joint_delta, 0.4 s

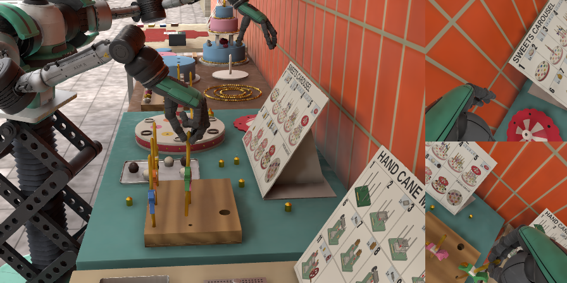R joints 73 56 -35 61 76 -79 -26, 612 -467 211, 1 0 -100, 94 35 1, 1, tips 15 42 122, 22 57 125, 6 57 125, -10 40 66, -21 39 59. L joints 98 49 -73 71 -102 72 -170, 656 297 260, -1 0 -100, -98 20 1, 96, tips 15 12 123, 21 -106 124, 4 -106 125, -13 -107 122, -28 -104 102. Torso joints 257. Base. Camera 858 -1389 573, -19 91 -37, 98 20 -1

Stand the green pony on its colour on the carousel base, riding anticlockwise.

R584435492435503430418499t500504499i500497499m500499500r500500500l500500500 L500500500499500500500500
